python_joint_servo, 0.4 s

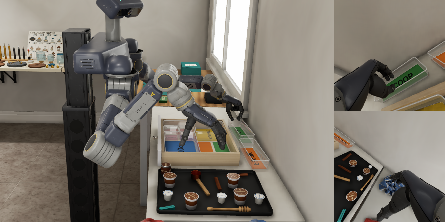R joints 94 70 -40 101 78 -104 -7, 351 -487 1069, 0 0 -100, 100 0 0, 96, tips 15 -12 123, 21 106 124, 4 106 125, -13 107 122, -28 104 102. L joints 53 62 -81 88 33 -59 40, 619 263 876, 17 1 -99, -98 -7 -17, 16, tips 15 -31 124, 24 -62 126, 7 -62 125, -10 -40 66, -22 -39 59. Torso joints 541. Base. Camera 211 -1525 1531, 3 94 -33, 100 -2 2
right.servo_j([1.642, 1.217, -0.705, 1.765, 1.370, -1.809, -0.126])
right.gripper.move(0.096)
right.move_thumb(0.015, -0.012, 0.123)
right.move_index(0.021, 0.106, 0.124)
right.move_middle(0.004, 0.106, 0.125)
right.move_ring(-0.013, 0.107, 0.122)
right.move_little(-0.028, 0.104, 0.102)
left.servo_j([0.933, 1.074, -1.408, 1.529, 0.569, -1.024, 0.705])
left.gripper.move(0.016)
left.move_thumb(0.015, -0.031, 0.124)
left.move_index(0.024, -0.062, 0.126)
left.move_middle(0.007, -0.062, 0.125)
left.move_ring(-0.010, -0.040, 0.066)
left.move_little(-0.022, -0.039, 0.059)
torso.move(0.541)
base.move(0.000, 0.000, 0.000)

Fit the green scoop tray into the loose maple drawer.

right.servo_j([1.643, 1.216, -0.706, 1.766, 1.369, -1.808, -0.126])
left.servo_j([0.931, 1.061, -1.415, 1.527, 0.538, -1.020, 0.730])
left.move_middle(0.007, -0.063, 0.125)
left.move_ring(-0.010, -0.041, 0.066)
